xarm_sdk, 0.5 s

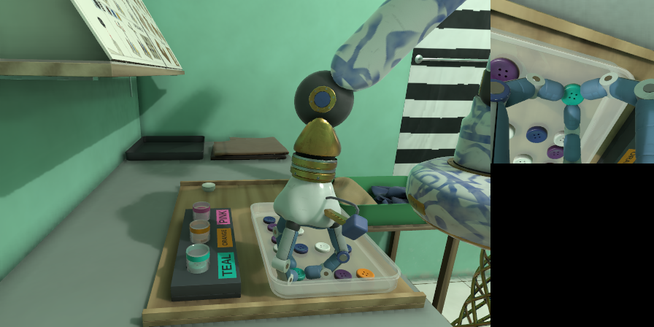R 491 217 812, 9 9 -99, 99 -11 8, 20, tips 0 -18 131, 16 9 132, -15 9 132. Base. Camera 570 592 1092, 0 -96 -28, -100 0 2
arm.set_servo_cartesian([491.1, 216.6, 811.7, 175.5, -5.6, 84.2])
arm.set_gripper_position(117)
arm.move_thumb(0.0, -17.7, 131.4)
arm.move_index(16.0, 8.7, 132.2)
arm.move_middle(-15.0, 8.6, 131.9)
base.move(0.0, 0.0, 0.0)

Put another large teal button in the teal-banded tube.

arm.set_servo_cartesian([505.5, 217.1, 860.1, 176.3, -4.3, 87.9])
arm.set_gripper_position(27)
arm.move_thumb(0.0, -16.0, 130.4)
arm.move_index(11.1, 6.5, 129.3)
arm.move_middle(-11.4, 6.3, 129.7)
